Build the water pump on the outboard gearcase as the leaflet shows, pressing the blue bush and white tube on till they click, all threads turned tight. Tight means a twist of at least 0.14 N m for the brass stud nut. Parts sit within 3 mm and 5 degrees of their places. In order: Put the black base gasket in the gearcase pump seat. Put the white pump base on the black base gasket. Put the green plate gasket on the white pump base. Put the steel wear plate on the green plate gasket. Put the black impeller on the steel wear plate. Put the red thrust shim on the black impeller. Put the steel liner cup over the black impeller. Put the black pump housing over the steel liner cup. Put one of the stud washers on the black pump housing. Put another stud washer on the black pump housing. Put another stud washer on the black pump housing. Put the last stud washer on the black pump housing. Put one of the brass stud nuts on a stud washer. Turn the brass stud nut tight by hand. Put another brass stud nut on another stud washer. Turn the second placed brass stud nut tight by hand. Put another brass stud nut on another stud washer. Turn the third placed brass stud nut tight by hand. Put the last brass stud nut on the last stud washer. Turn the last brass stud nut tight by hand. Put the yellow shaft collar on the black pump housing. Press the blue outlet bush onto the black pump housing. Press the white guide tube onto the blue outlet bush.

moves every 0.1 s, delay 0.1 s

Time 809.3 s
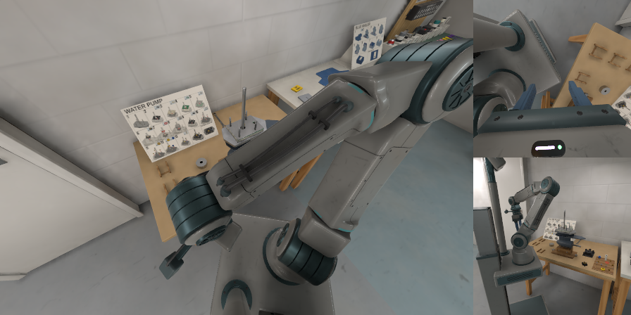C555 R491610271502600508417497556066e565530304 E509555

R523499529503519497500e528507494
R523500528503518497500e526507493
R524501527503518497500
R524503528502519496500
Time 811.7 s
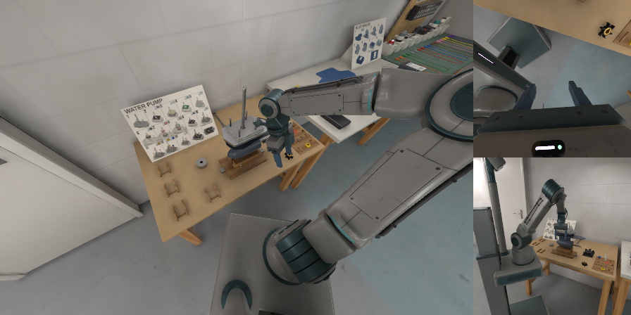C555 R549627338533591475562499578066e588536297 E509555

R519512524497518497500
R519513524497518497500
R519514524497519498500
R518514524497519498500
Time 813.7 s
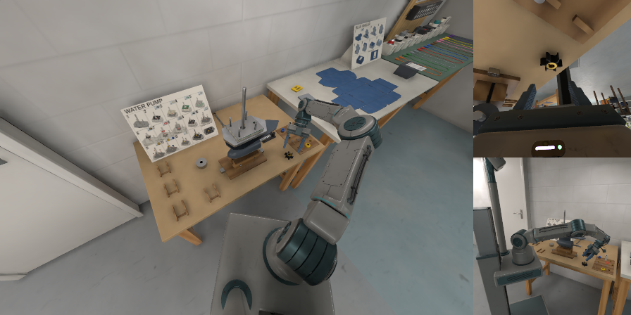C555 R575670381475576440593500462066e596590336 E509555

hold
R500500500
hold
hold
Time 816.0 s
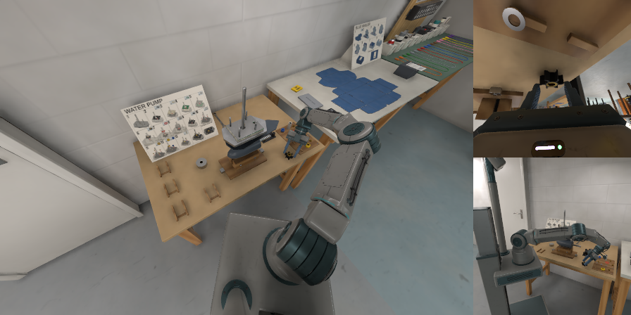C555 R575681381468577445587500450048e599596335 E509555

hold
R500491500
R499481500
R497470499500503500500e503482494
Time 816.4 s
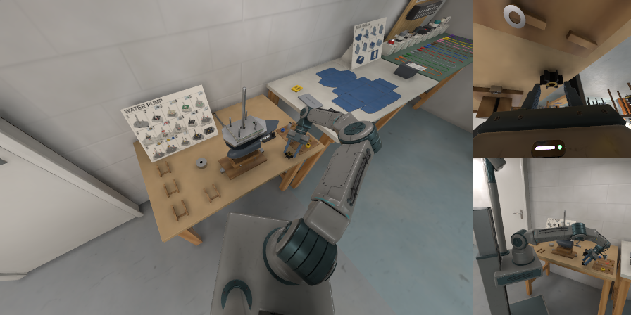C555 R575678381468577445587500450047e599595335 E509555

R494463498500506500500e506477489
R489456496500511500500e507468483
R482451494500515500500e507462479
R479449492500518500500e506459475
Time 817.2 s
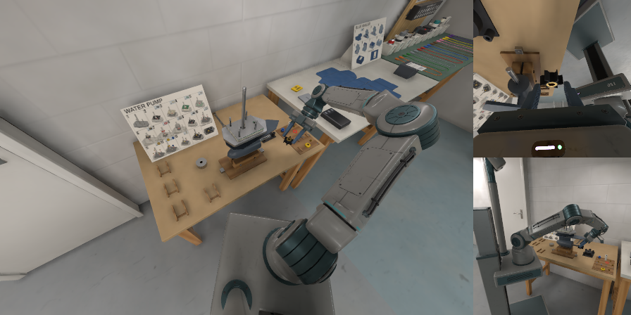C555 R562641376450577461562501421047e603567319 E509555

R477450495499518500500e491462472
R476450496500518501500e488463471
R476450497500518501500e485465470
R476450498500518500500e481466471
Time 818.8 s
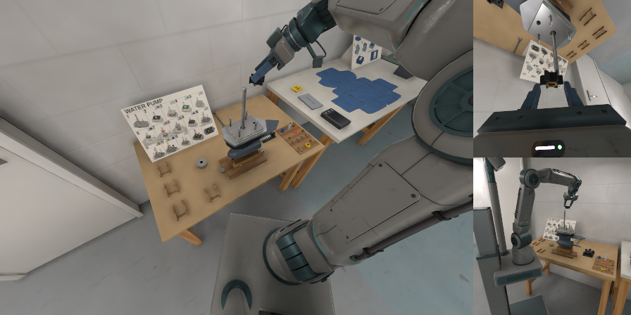C555 R513563375439577518472501404047e559519277 E509555

R481505498e496500499
R492514499e499500500
R498514500e501500500
R500509500e501500500
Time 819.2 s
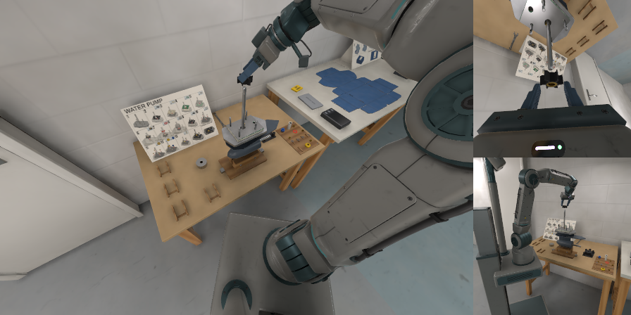C555 R506564374439577518472501404047e556519276 E509555

Re501500499
hold
hold
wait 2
R500502500
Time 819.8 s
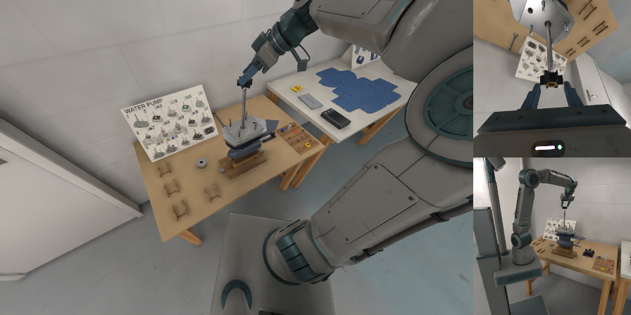C555 R506566374439577518472501404047e556519276 E509555

R500504500
R500506500
R500506500
R500507500
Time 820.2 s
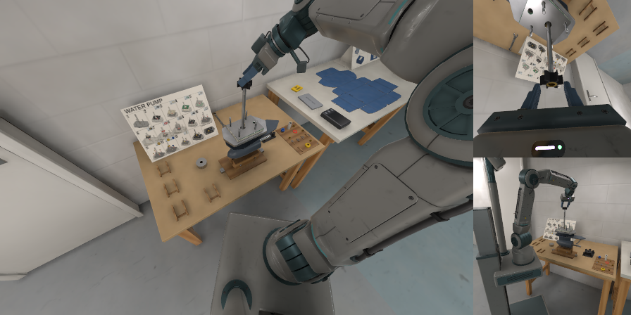C555 R506567374439577518472501404047e557519276 E509555

R500508500
R500508500
R500508500
R500508500
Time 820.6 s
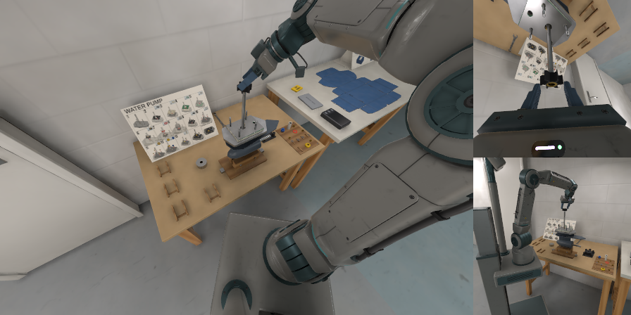C555 R506571374439577518472501404047e557519277 E509555

R500508500
R500508500
R500508500
R501509500
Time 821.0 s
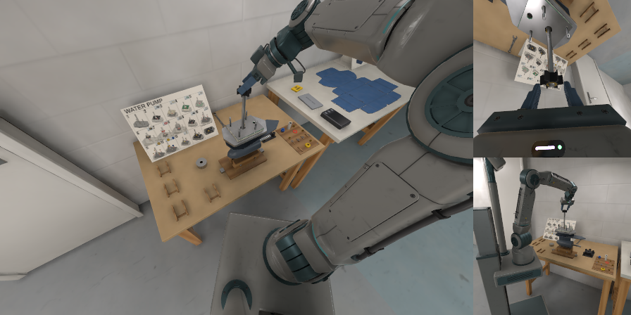C555 R506574374439577518472501404047e558519277 E509555

R501512500
R500518500
R500526500
R500534500e514505509
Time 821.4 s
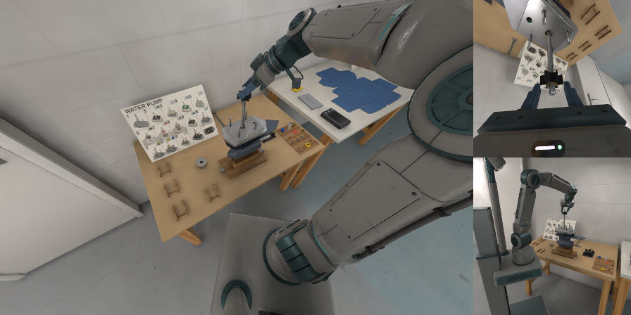C555 R506580374439577518472501404047e559519278 E509555

R500539500e517506512
R501539500e517507514
R500537500
R500532500
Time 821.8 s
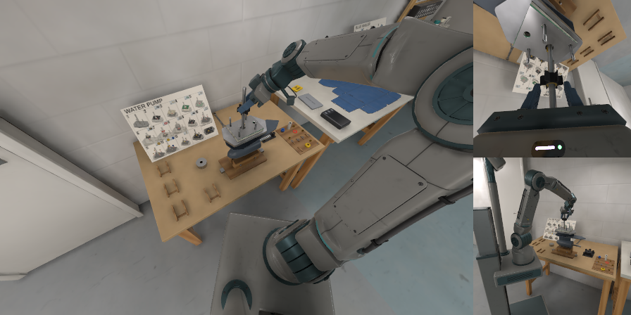C555 R506595374439577518472500404047e565522283 E509555

R500526500
R500517500
R501511500
R501507500
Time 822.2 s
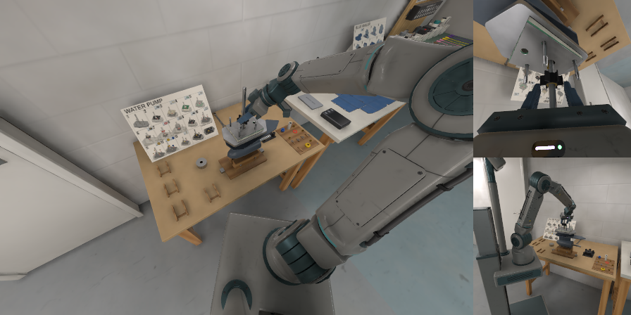C555 R505606374439577518472500404047e569524288 E509555

R500507500
R500507500
R500508500
R500508500
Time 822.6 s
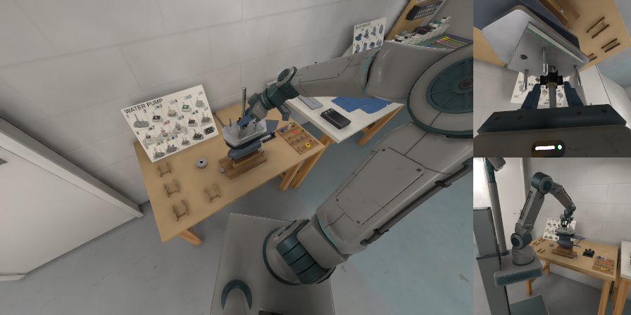C555 R506610374439577518472501404047e570525290 E509555

R500508500
R500506500
R501505500
R501504500
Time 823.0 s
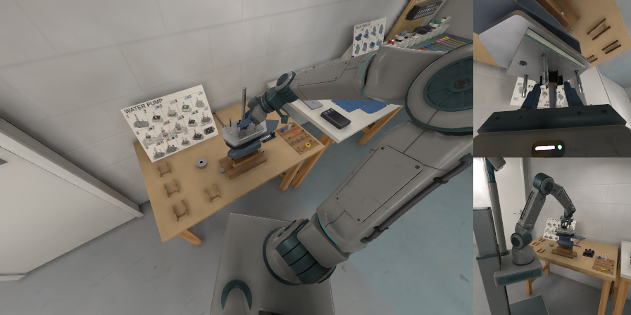C555 R506613374439577518472500404047e572526292 E509555

R500503500
hold
hold
R500500500500500500507
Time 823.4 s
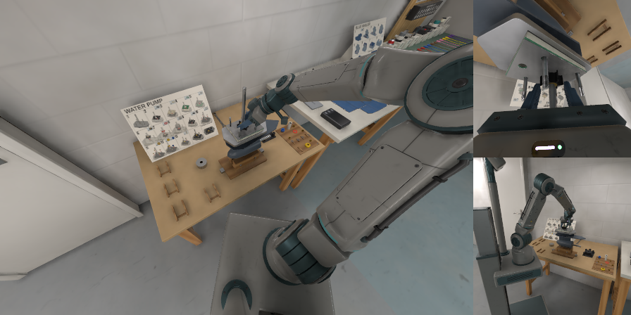C555 R506614374439577518472501404047e572527292 E509555

hold
hold
hold
R501499500
R505494498
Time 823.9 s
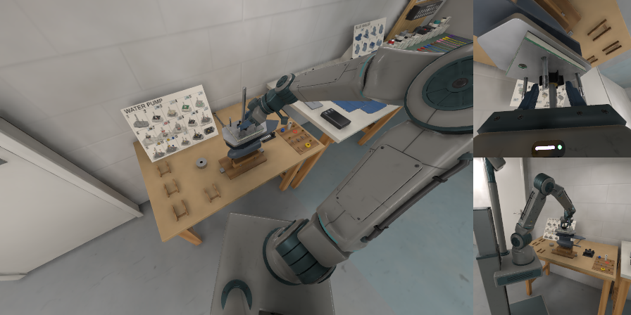C555 R506614374439577518472501404054e572527292 E509555

R511487496
R516480495
R519476495e497493479
R519474495e496493479
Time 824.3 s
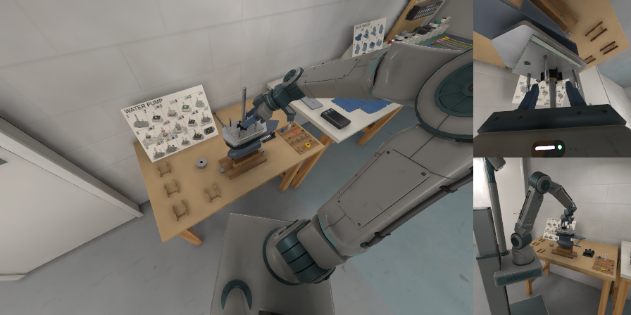C555 R511608372439577518472501404054e571525287 E509555

R519473494
R516473494
R514476495
R509486498
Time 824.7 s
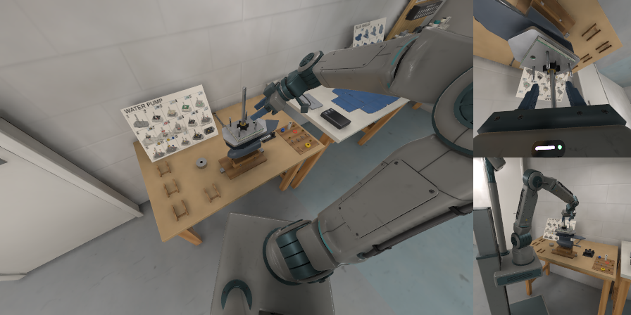C555 R518597370439577518472501404054e568521279 E509555

hold
R500500500
hold
B501500499
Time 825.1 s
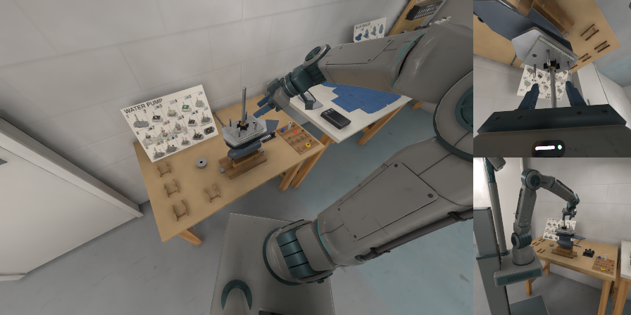C555 R520594370439577518472501404054e566520276 E509555

B509500494
B523500484
B538499477
B550500475
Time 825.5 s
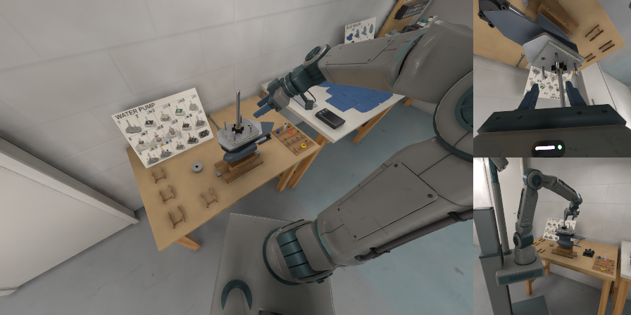C555 R520594370439577518472501404054e565520275 E509555

B557500471
B559500467
B554500466
R501500500 B544500471
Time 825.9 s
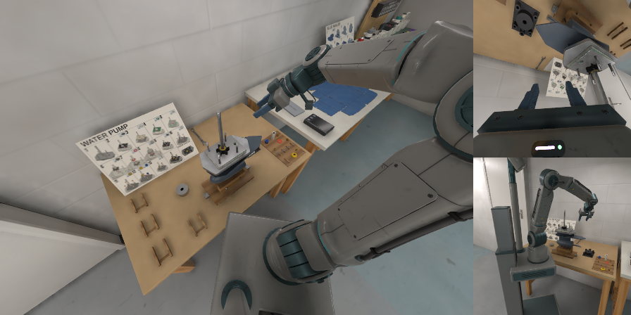C555 R520594370439577518472500404054e565520273 E509555

B530501480
R499499498 B514501492
hold
hold
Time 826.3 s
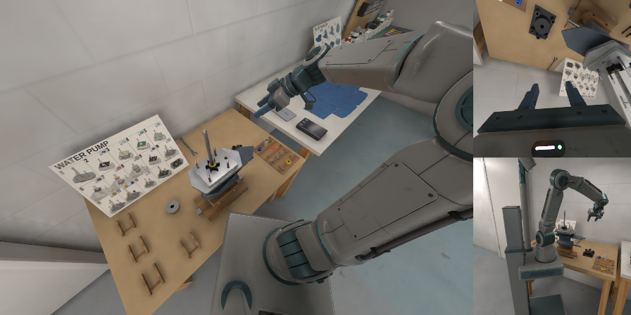C555 R520594370439577518472500404054e566521276 E509555

hold
hold
hold
hold
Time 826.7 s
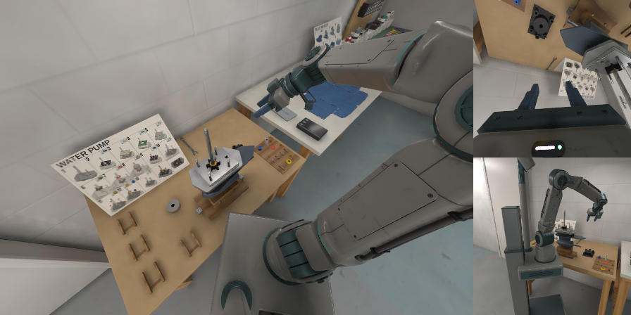C555 R520594370439577518472500404054e566520276 E509555

hold
hold
hold
R504508503499498497485 B500500500
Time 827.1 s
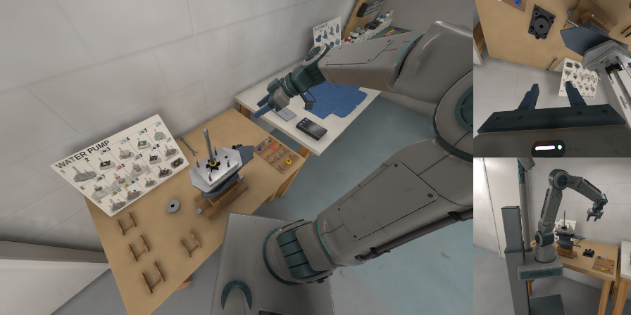C555 R520594370439577518472501404054e566520276 E509555

R508516506498496494500
R513526510498494492500
R517533513498493490500
R519539515498492489500
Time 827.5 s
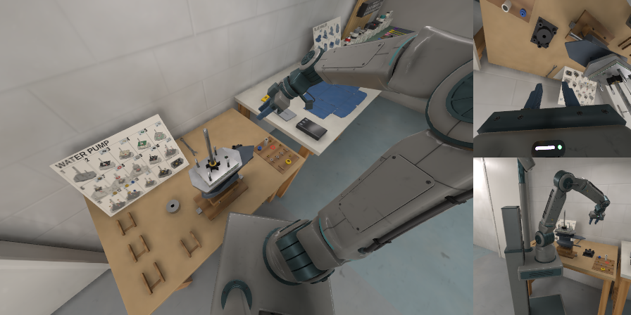C555 R524602373445582512479500402039e570523283 E509555

R521542518498492489500
R522543518499492489500e514520536
R523544518499492489500e511521534
R523544518499492489500e507521533
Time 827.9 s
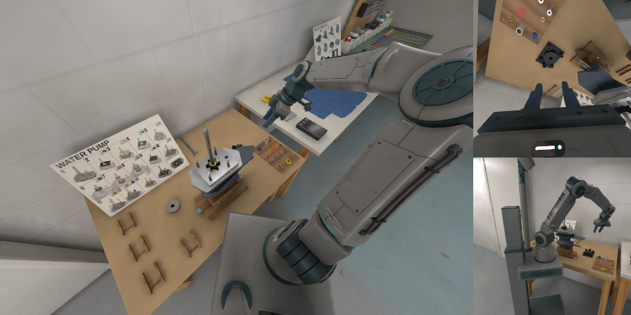C555 R532620380457590504491500400039e576531298 E509555

R522543518500492488500e503521532
R522542518500492488500
R523542518501492488500
R523543519501492489500
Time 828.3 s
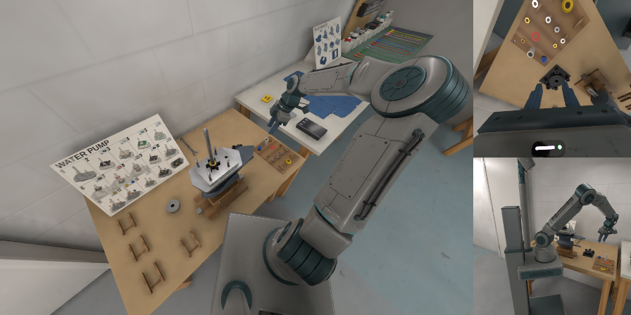C555 R542638388473596499503500400039e578540312 E509555

R523543519501492489500
R522543519501492488500
R521543518502493488500e495524526
R517545514502493489500
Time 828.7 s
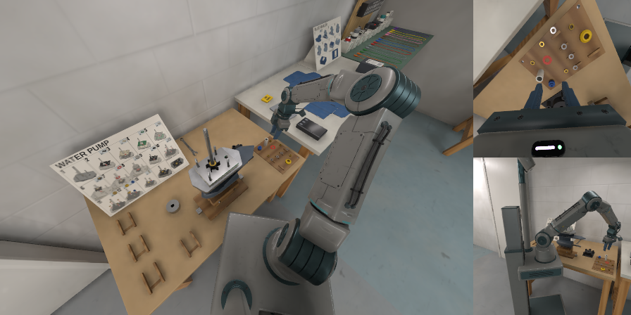C555 R551657396489599498515500401039e576549324 E509555

R513545509502493491500
R506538505502495494500
R502527501
R500514499
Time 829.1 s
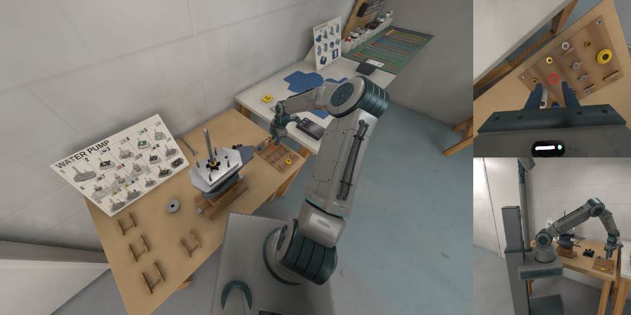C555 R556674399500600500523500403039e574559333 E509555

R500504500
hold
hold
R500503499
R500507499
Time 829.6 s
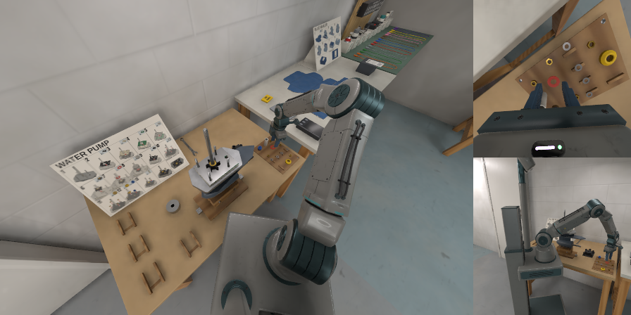C555 R556676399500600500523500403039e573561334 E509555

R500513498
R500516498
R500514499
R501510500
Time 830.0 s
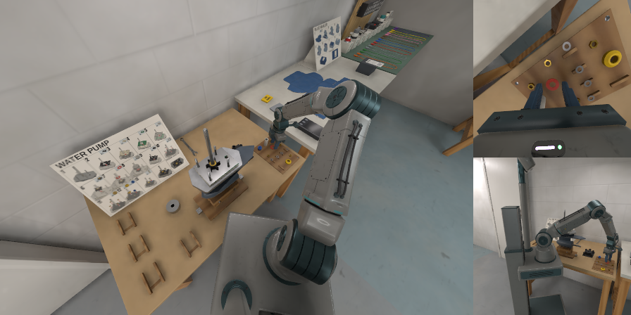C555 R556681399500600500523500403039e573563336 E509555

R501506500
R500504500e503504501
R500502500
hold
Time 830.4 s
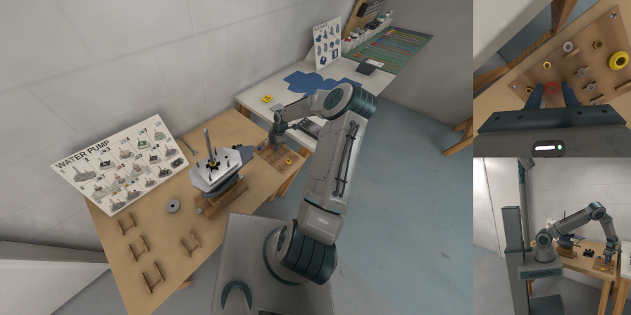C555 R556684399500600500523500403039e574565337 E509555

hold
R500501500500500500487
hold
hold
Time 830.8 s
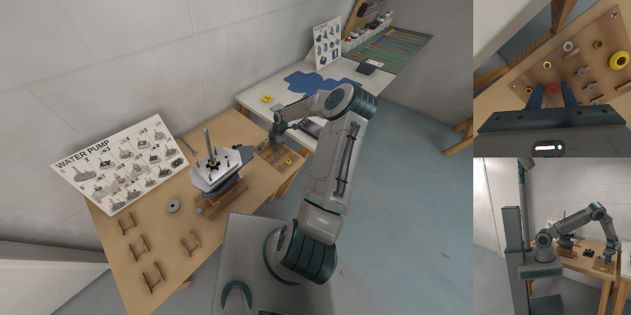C555 R556684399500600500523500403027e574565337 E509555

hold
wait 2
R501492499
R501482498
R501471495
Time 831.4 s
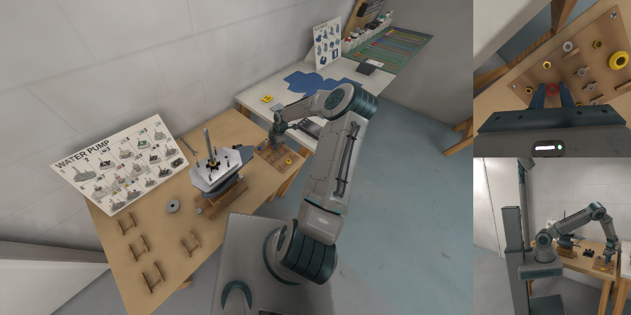C555 R556683398500600500523500403027e574564337 E509555

R499466490
R492460484
R484457480e494467476
R478456478500499500500e491467474
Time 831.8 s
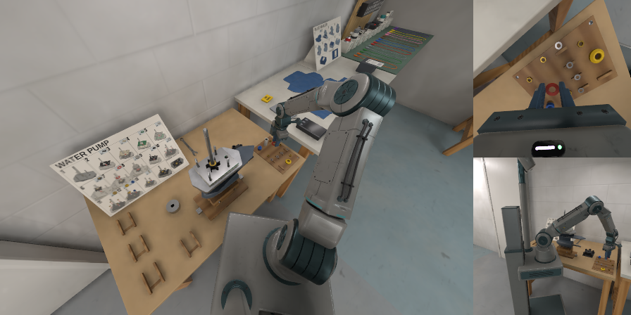C555 R555669394500600500523500403027e573554329 E509555

R477457478e489469473
R476458478499498500500
R475458478499497500500
R475458478500497500500
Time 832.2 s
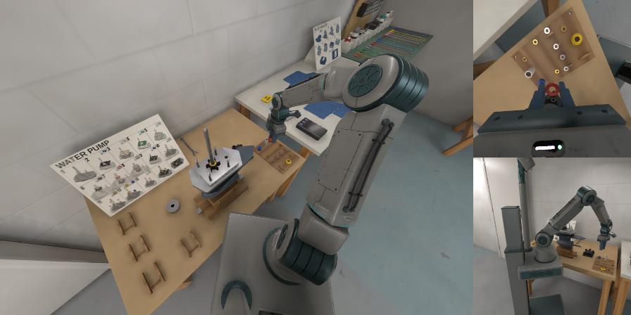C555 R546651385500600501525500403027e569540318 E509555

R474458478500497500500
R474458477
R475458478499498500500e486481470
R475458478499497500500e487483470
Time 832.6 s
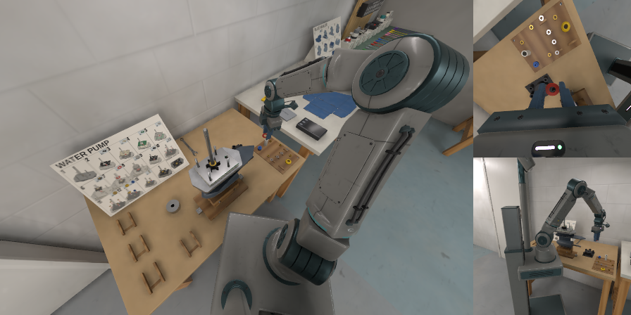C555 R535633376501600501528501404027e561529305 E509555

R475459478500497501500
R474459478500497501500
R474458478499497500500
R474458479499497500500
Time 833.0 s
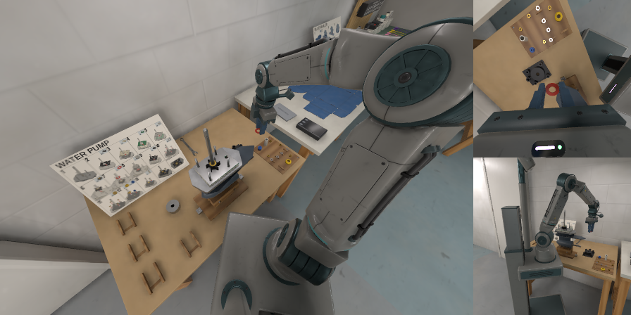C555 R524616366500600501532501405027e554522291 E509555

R474459479500497500500
R473459479500497500500
R473459479
R472461478499498500500
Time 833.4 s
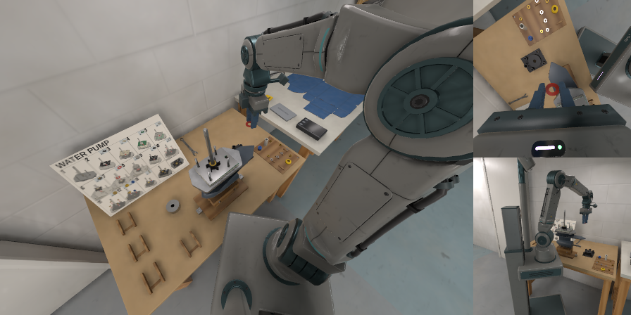C555 R513598357500600501536501407027e546518278 E509555

R471463476499497500500
R470465473500497500500
R471467470500497500500
R472468467500497500500
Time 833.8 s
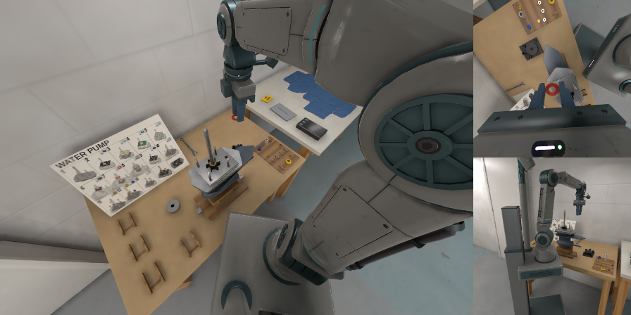C555 R501582347500600501540500408027e539517268 E509555

R472469467499497500500
R472471466499498500500e486501476
R473475466500498500500e487502477
R479491474500498500500e491502483
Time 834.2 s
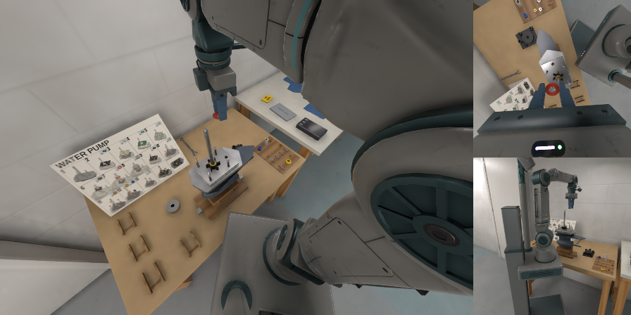C555 R489569333500600500543500410027e533517257 E509555

R487507484499497501500
R495515495
R498514498500499500500
R500508499
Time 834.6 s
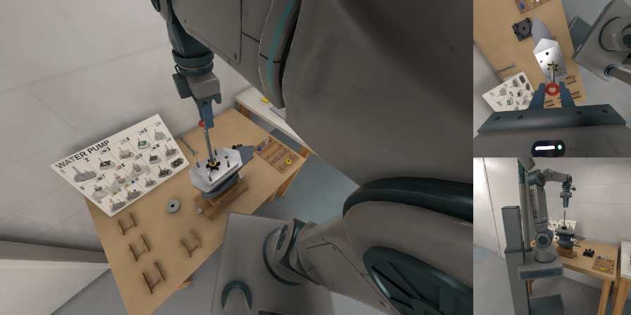C555 R482569325500600500546500411027e531517252 E509555

hold
hold
R500500501
hold
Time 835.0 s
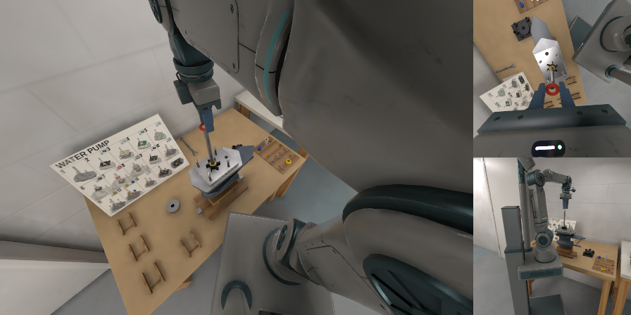C555 R482571325500600500546500411027e530518251 E509555

R500502500
R500503500500500501500
R500504500
R500505500
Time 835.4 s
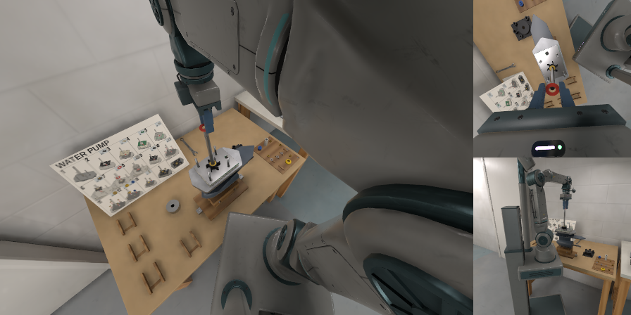C555 R482572325499600500546501411027e531518251 E509555

R500506500
R500508500
R501511500497500503500
R500515500495500507500
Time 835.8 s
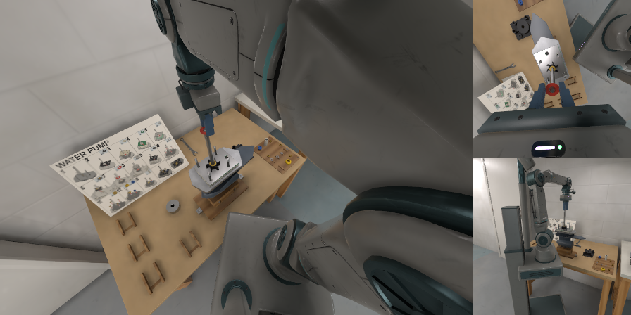C555 R482575325499600500546500411027e531518251 E509555

R500520500492500510500
R500523500491499511500
R500524500491499511500
R500524500491499511500
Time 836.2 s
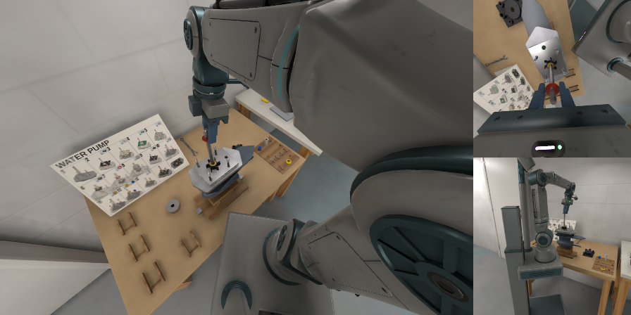C555 R482584325485598488547497412027e533517254 E509555

R500524500491500511500
R500524500492500510500
R500528500495500506500
R500533500
